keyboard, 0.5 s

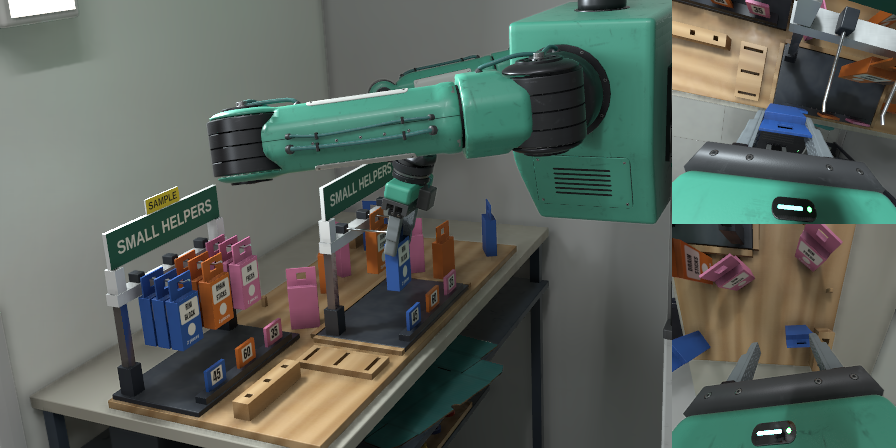R 67 550 2046, -6 99 -11, -97 -4 23, 72. L 69 511 1526, -22 97 11, 44 0 90, 56. Base. Camera 724, -2 29 96, 100 8 0

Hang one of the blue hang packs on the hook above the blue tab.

R> a20 f13 w33 k2 e6 l2 L> d11 f14 w38 e2 x1
